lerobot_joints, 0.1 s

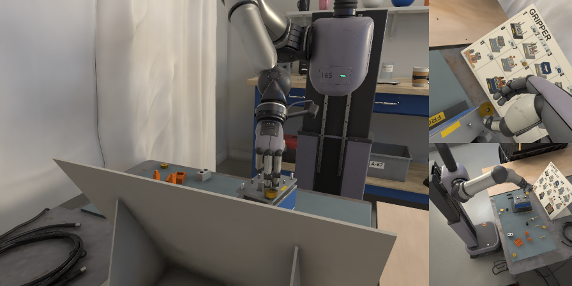R joints 122 18 31 101 62 25 -90, 556 -49 891, 0 -1 -100, 97 23 0, 28, tips 13 19 104, 20 60 105, 6 60 106, -8 33 55. Torso joints 775. Base. Camera 1099 101 1146, -85 -43 -31, -45 89 0
{"j1.pos": 121.9, "j2.pos": 17.9, "j3.pos": 30.7, "j4.pos": 100.6, "j5.pos": 62.2, "j6.pos": 25.5, "j7.pos": -89.7, "grip.pos": 35, "thumb_x.pos": 12.9, "thumb_y.pos": 19.2, "thumb_z.pos": 104.2, "index_x.pos": 19.6, "index_y.pos": 59.8, "index_z.pos": 104.9, "middle_x.pos": 5.6, "middle_y.pos": 60.0, "middle_z.pos": 105.6, "ring_x.pos": -8.1, "ring_y.pos": 33.4, "ring_z.pos": 54.8, "t1.pos": 775.5, "forward.pos": 0.0, "left.pos": 0.0, "turn_left.pos": 0.0}

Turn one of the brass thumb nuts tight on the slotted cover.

{"j1.pos": 126.2, "j2.pos": 8.2, "j3.pos": 14.5, "j4.pos": 95.1, "j5.pos": 65.2, "j6.pos": -7.8, "j7.pos": -105.2, "grip.pos": 35, "thumb_x.pos": 13.1, "thumb_y.pos": 19.0, "thumb_z.pos": 104.2, "index_x.pos": 19.6, "index_y.pos": 59.9, "index_z.pos": 104.9, "middle_x.pos": 5.6, "middle_y.pos": 59.2, "middle_z.pos": 105.4, "ring_x.pos": -8.1, "ring_y.pos": 33.4, "ring_z.pos": 54.9, "t1.pos": 774.8, "forward.pos": 0.0, "left.pos": 0.0, "turn_left.pos": 0.0}
